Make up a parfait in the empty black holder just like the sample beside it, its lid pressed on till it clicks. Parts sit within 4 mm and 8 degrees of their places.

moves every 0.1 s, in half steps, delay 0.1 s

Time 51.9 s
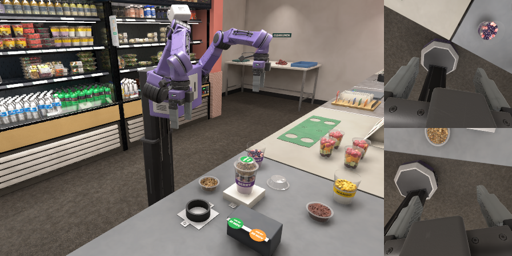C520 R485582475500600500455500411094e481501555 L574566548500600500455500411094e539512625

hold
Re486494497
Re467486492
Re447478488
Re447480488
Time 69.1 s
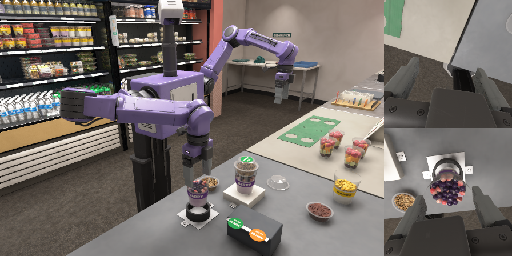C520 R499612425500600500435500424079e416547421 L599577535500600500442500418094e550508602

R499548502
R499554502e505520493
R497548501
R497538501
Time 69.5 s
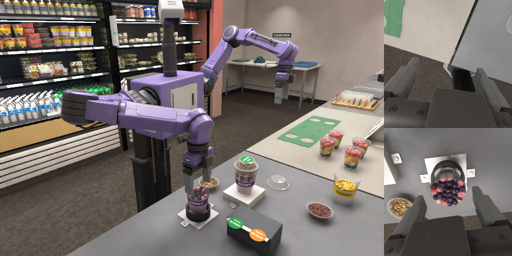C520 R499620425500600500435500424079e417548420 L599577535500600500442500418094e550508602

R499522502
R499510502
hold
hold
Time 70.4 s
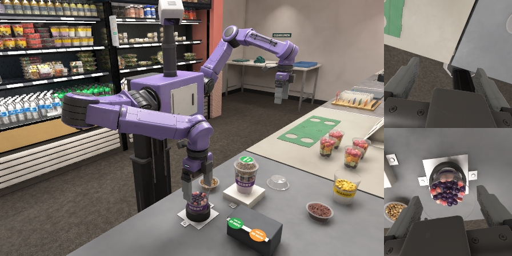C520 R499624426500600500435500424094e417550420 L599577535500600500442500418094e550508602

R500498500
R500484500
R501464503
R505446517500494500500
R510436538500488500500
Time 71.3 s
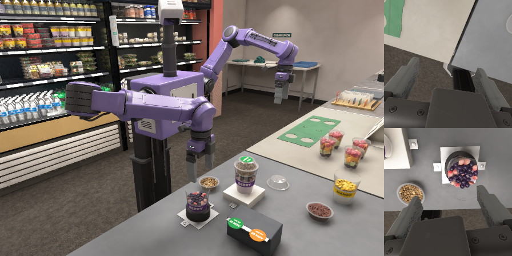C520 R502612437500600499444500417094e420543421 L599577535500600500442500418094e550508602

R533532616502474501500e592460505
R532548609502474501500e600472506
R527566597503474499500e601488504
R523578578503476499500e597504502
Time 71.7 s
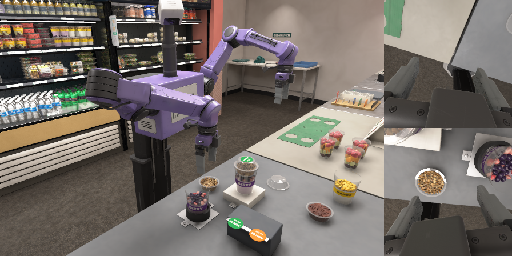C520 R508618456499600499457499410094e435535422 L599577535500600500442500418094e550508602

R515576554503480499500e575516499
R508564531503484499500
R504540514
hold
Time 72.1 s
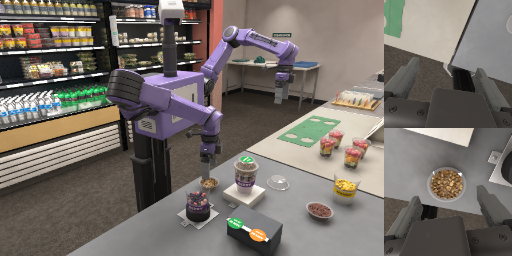C520 R511630465499600500468500405094e449536422 L599578535500600500442500418094e550508602

hold
hold
hold
hold
R500512500
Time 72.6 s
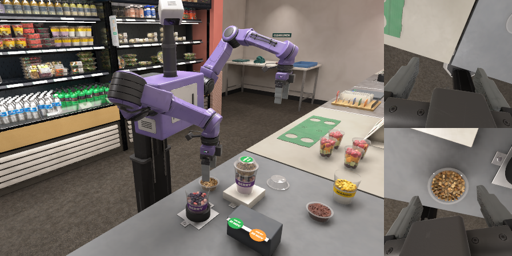C520 R511631465500600500469500405094e451537422 L599577535500600500442500418094e550508602

R500522500
R500536500
R500544500
R500544500
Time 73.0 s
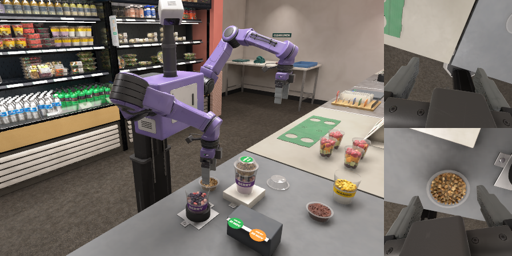C520 R511635465500600500469500405094e452538421 L599577535500600500442500418094e550508602

R501538498e515520495
R500522500e508516494
R498510499
hold
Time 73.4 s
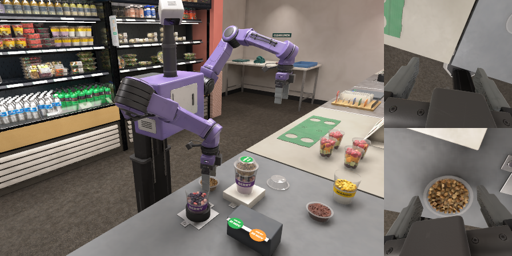C520 R511641465500600500468500405094e455541421 L599577535500600500442500418094e550508602

hold
hold
R500500500500500500486
hold
hold
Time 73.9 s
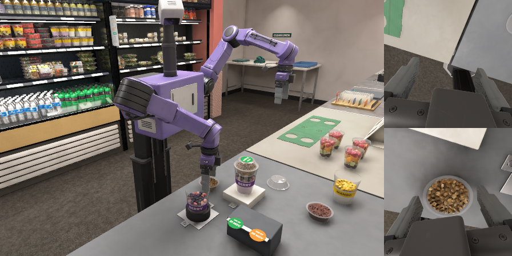C520 R511641465500600500469500405086e455542421 L599577535500600500442500418094e550508602

hold
R500498500
R500484500498498499500
R501464498498494499500
R498432493500488500500
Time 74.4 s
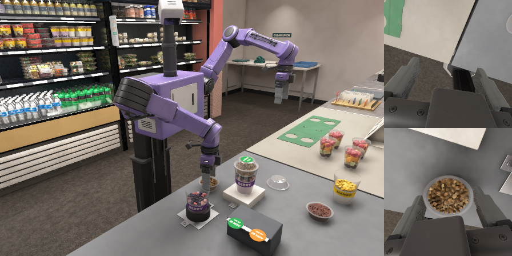C520 R511640465500600500469500405082e455541421 L599577535500600500442500418094e550508602

R495408483500482500500e439476499
R487392464500476500500
R481386445500472500500
R477392422500472500500
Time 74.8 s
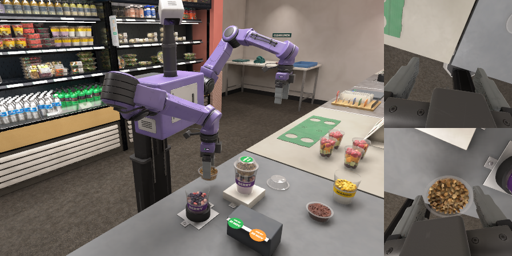C520 R510625461500600500479500402082e446537421 L599577535500600500442500418094e550508602

R472404405500472500500
R467424391499472502500e404542496
R464444381499470502500
R464468379499472502500
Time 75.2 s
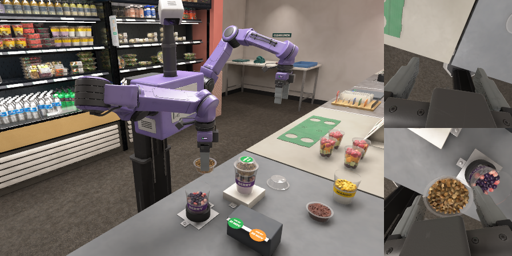C520 R505609446501600500496500400082e427540421 L599577535500600500442500418094e550508602

R466490386499474502500
R474512412499480502500
R483526441499484502500
R492524469
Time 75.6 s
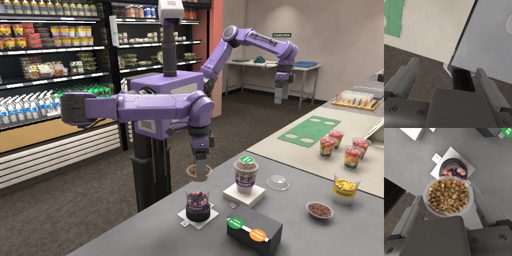C520 R500607428501600501511501401082e416549420 L599577535500600500442500418094e550508602

hold
hold
R498500499
hold
hold
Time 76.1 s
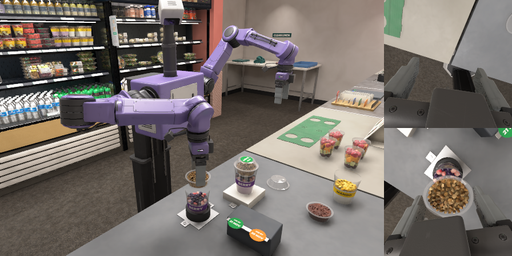C520 R499610425500600500513500401082e415551420 L599577535500600500442500418094e550508602

R500514500
R499528502
R499544502
R499548502498500499500
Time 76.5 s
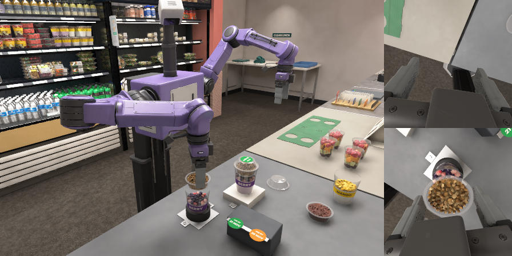C520 R499612426500600500513500401082e415551420 L599577535500600500442500418094e550508602

R499544502
R500534500
R500520500
hold
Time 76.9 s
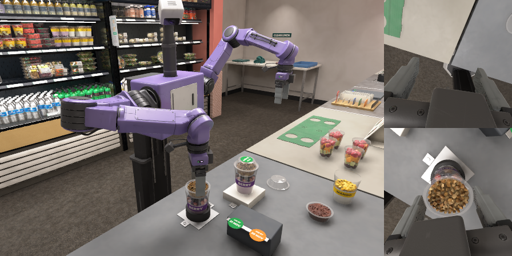C520 R499620426500600500513500401082e416553419 L599577535500600500442500418094e550508602

R500502500
hold
hold
R500502500500500500512
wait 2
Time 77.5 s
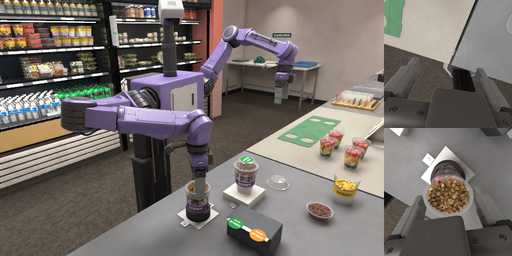C520 R499620426500600500513500401093e416553419 L599577535500600500442500418094e550508602

hold
R502490501500498500500
R505472504500496500500
R523452512500490500500
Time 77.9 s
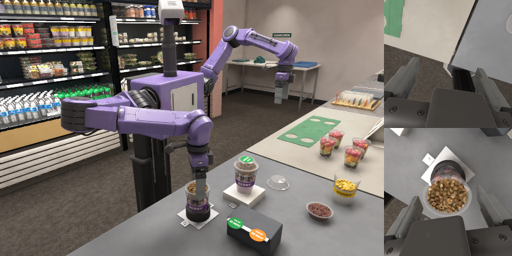C520 R499620426500600500514500401094e416553419 L599577535500600500442500418094e550508602

R548436526500480500500e549450498
R575430539500472500500e583434500
R595432550500468500500e601428504
R605438556500468500500e612430512
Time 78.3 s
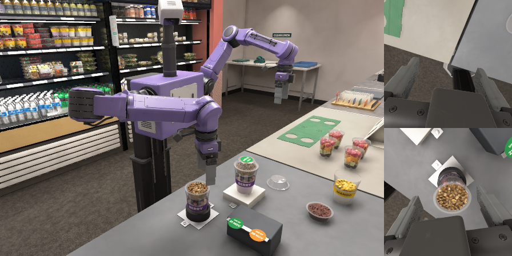C520 R507609430500600500525500403094e423546419 L598577535500600500442500418094e550508602

R610446560500466500500e617440518
R612454561500466500500
R614462562501466498500
R618470563501466498500
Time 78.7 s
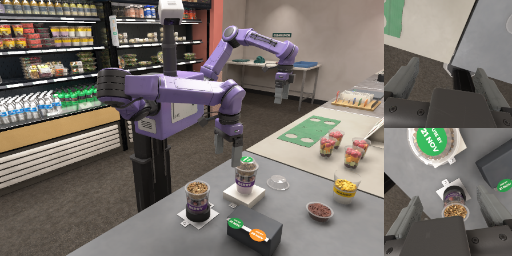C520 R526600440499600499544500410094e442535422 L599577535500600500442500418094e550508602

R620476564501466498500e620488538
R620486564501466498500e621500543
R620496564501466498500e619512547
R618510561501468498500e617522554
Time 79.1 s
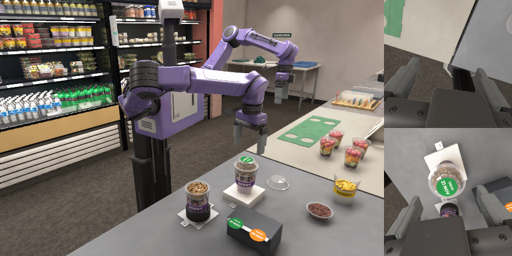C520 R546596450499600500561500421094e463531428 L599577535500600500442500418094e550508602

R617524560501468498500e613534557
R612544556501466498500e606546559
R604562554501466498500e599558561
R591582547499466497500e588568557
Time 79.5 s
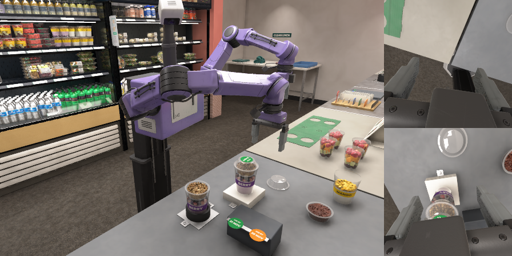C520 R566600461499600500575501434094e483536438 L599577535500600500442500418094e550508602

R578600538499468497500e574578549
R560614528499468497500
R541622517499468497500
R525614509499470497500
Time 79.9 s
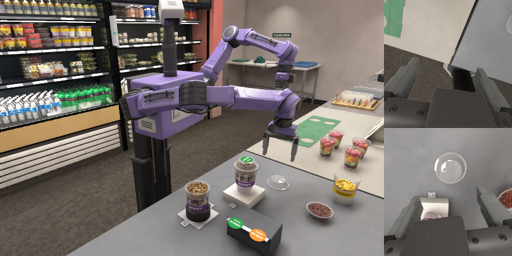C520 R578617467499600500586501450094e497548447 L599577535500600500442500418094e550508602

R514594503499476497500
R506564500501484498500
R501534498
hold
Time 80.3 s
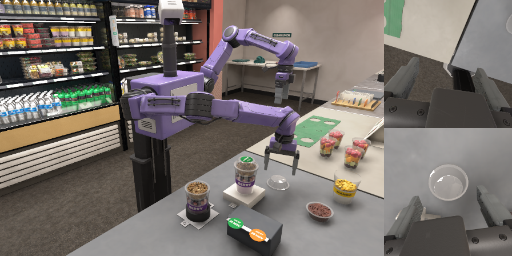C520 R581632468500600500592501462094e501558450 L599577535500600500442500418094e550508602

hold
hold
hold
R501512498
R501524498e502516501
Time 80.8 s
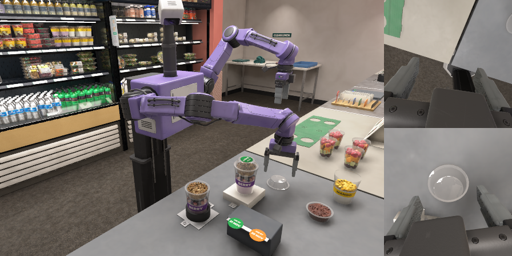C520 R581633468500600500593500462094e501559450 L599577535500600500442500418094e550508602

R500538500e506528502
R502544501
R500546500
R500544500
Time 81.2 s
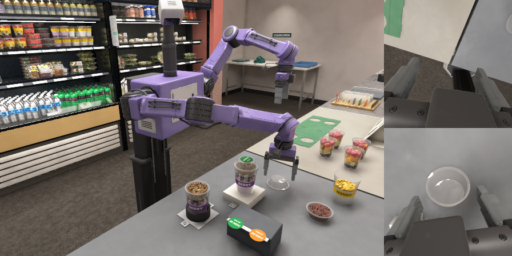C520 R581638468500600500593500462094e502562450 L599577535500600500442500418094e550508602

R500542500498500499500
R500536500
R500524500
hold
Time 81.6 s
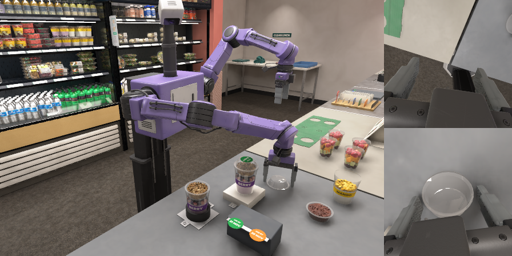C520 R581645468500600500593500462094e503566451 L599577535500600500442500418094e550508602

hold
hold
R500500500500500500484
hold
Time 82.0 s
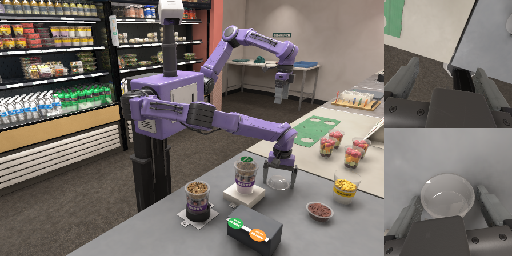C520 R581647468500600500593500462094e503567452 L599577535500600500442500418094e550508602

hold
hold
R498498499
R501484496500498500500
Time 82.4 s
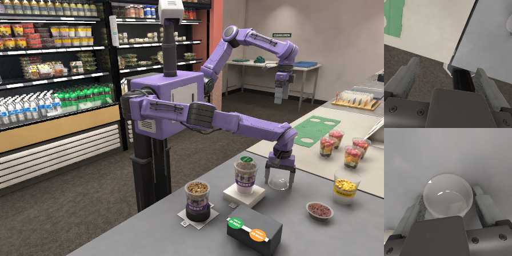C520 R581647468500600500593500462080e503567452 L599577535500600500442500418094e550508602

R504470489500496500500
R513454464500490500500
R521446435500484500500
R524444409500478500500
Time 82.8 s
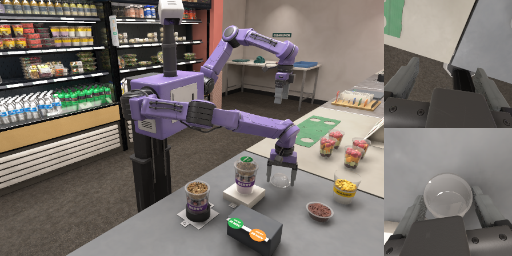C520 R582642465500600499594500465079e502565451 L599577535500600500442500418094e550508602

R520444390500474500500
R504444381500474500500e489502483
R488444379500474500500
R465446384500474500500
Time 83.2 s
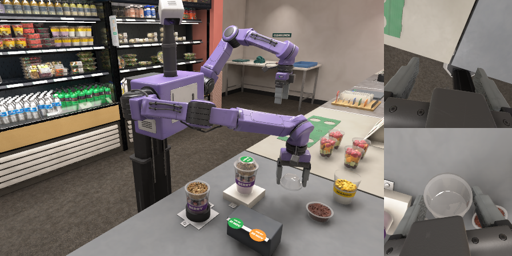C520 R585632446500600500598500479079e502565451 L599577535500600500442500418094e550508602

R445446391500472500500
R421448406500472500500
R403452419500472500500e401460401
R389458437500474500500e388466403
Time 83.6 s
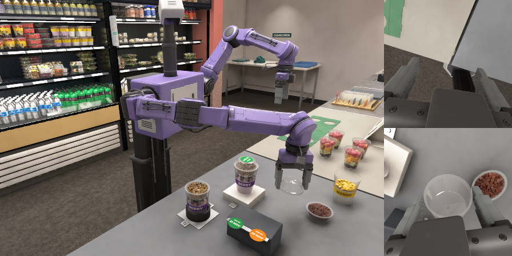C520 R575623429500600500600500496079e494560440 L599577535500600500442500418094e550508602

R379462451500474500500e378472412
R372466467500474500500
R368472479501472503500
R366476489501472503500
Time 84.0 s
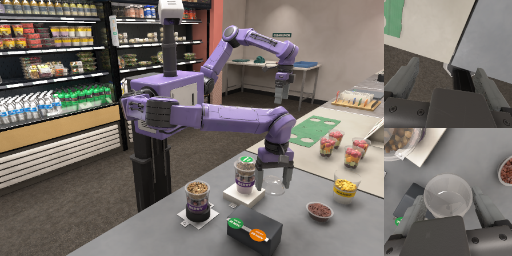C520 R555617420501600499599499511079e474555424 L599577535500600500442500418094e550508602

R363480496501472503500
R363484504501474503500e366504470
R363488511501474503500e365512480
R363490515501474503500e368522489
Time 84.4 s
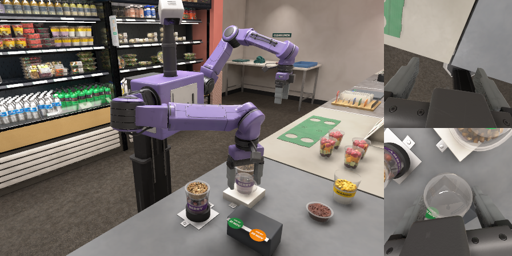C520 R532613420501600500596499527079e451553416 L599577535500600500442500418094e550508602

R366492520501472503500
R373498523499474502500
R385504525499476502500
R410510521501482503500
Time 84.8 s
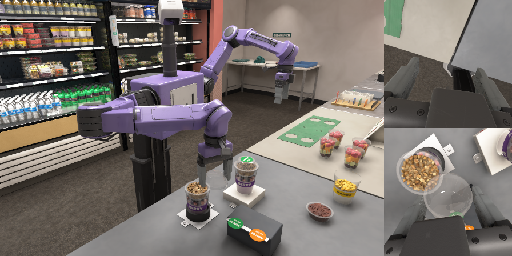C520 R510612423501600499591499542079e428557416 L599577535500600500442500418094e550508602

R435514517501486503500
R464512511
R483508505
hold
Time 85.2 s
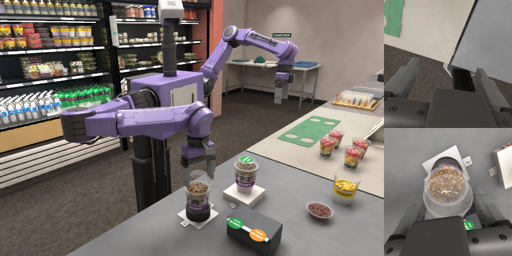C520 R499614425501600500587500549080e416561418 L599577535500600500442500418094e550508602

hold
hold
hold
R499512504
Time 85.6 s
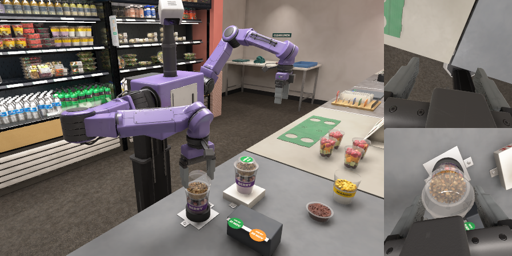C520 R499614425500600500587500549085e415561418 L599577535500600500442500418094e550508602

R498524506
R498530506
R497530501
R497526501
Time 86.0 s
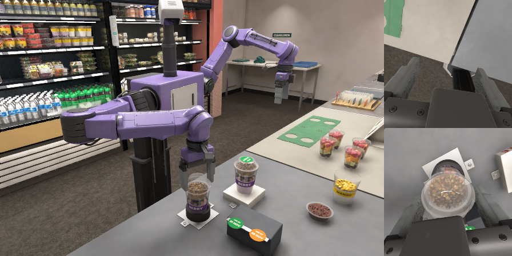C520 R499618426500600500587500549087e415561418 L599577535500600500442500418094e550508602

R500520500
R500516500
R500516500
R500516500
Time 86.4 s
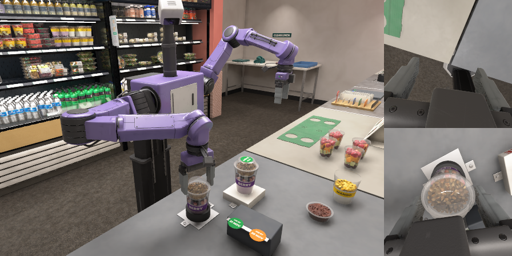C520 R498620426500600499587500549087e415562418 L599577535500600500442500418094e550508602

R500518500
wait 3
R501502496500500500500
hold
hold
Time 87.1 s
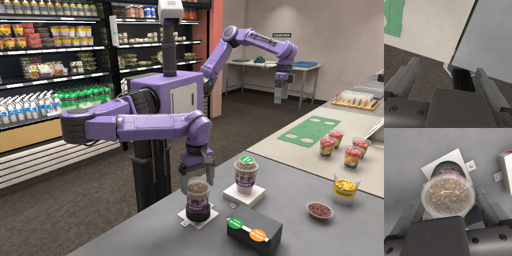C520 R498621426500600499587500549087e415562418 L598577536500600500442500418094e550508602

hold
hold
R500500500
hold
hold
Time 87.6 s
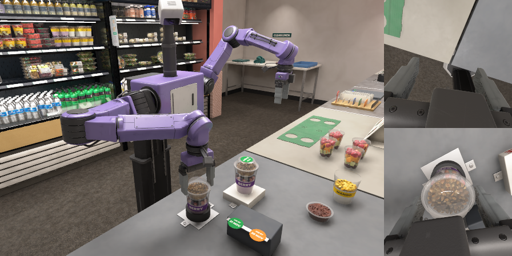C520 R498621426500600499587500549087e415562418 L599577535500600500442500418094e550508602

hold
R500500500500500500510
hold
hold
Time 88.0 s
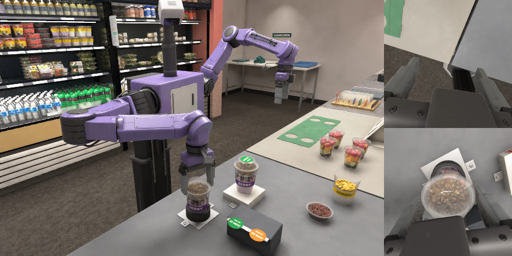C520 R498621426500600499587500549094e415562418 L599577535500600500442500418094e550508602

R500490500502500501500
R500476500
R503448497504498495500
R510426491508496488500
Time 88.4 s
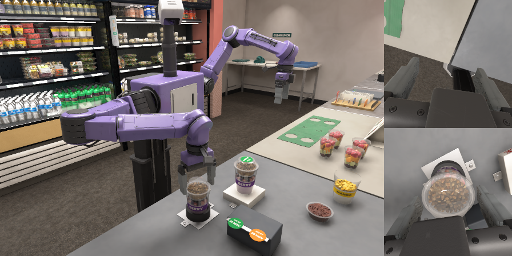C520 R498619426500600500587500549094e415562419 L599577535500600500442500418094e550508602

R523430464516490474500
R539450433527484461500
R550480405535478449500
R556502390541476444500
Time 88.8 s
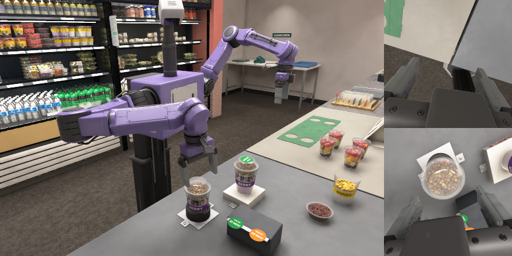C520 R502608421512599508584485553094e411562420 L599577535500600500442500418094e550508602

R558520385543476443500
R557532387543478443500
R553542392545478446500
R548550400544480448500
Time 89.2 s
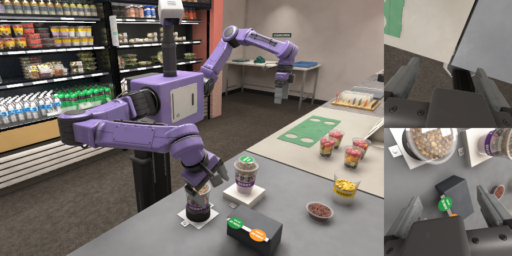C520 R511610403539585536565447555094e414563419 L599577535500600500442500418094e550508602

R538552422539484456500
R527550448531488466500
R515534476518492479500
R507518492
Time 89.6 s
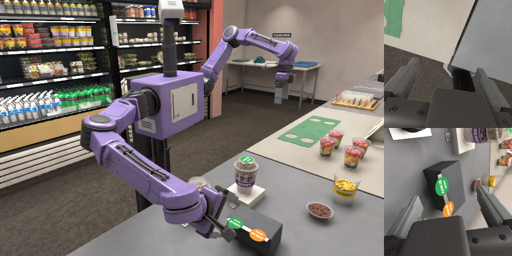C520 R518618388553561559542421545094e431567415 L599577535500600500442500418094e550508602

hold
hold
hold
hold
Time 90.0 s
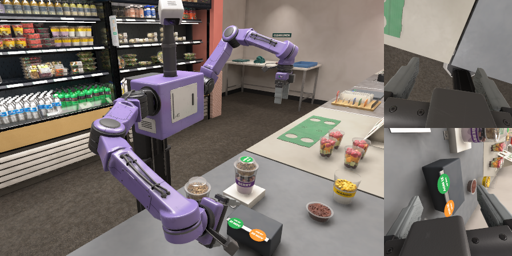C520 R519620387555556562537417543094e435569414 L599577535500600500442500418094e550508602

R504512506500500500460
R508524513500500500460
R512536519500500500460
R514542522500500500462
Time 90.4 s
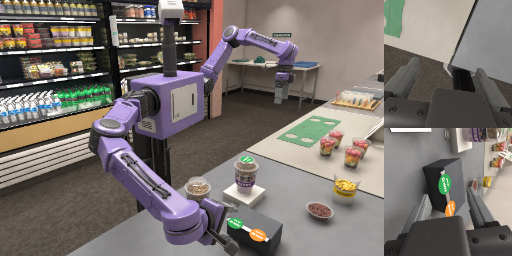C520 R519622388554556562537417543054e435569414 L599577535500600500442500418094e550508602

R515538522
R515532522e499516502
R515520518
R512510515
